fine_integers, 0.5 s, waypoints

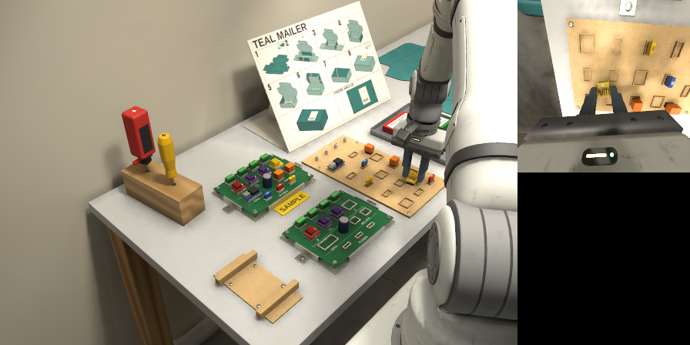R 388 -469 23, 0 0 -100, 99 15 0, 25. Base. Camera -37 409 715, 59 -55 -59, -70 -71 -4
38836,-46925,2335,20481,23808,10,2500,0,0,0

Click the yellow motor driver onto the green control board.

38853,-46926,2245,20478,23803,9,0,2,0,0
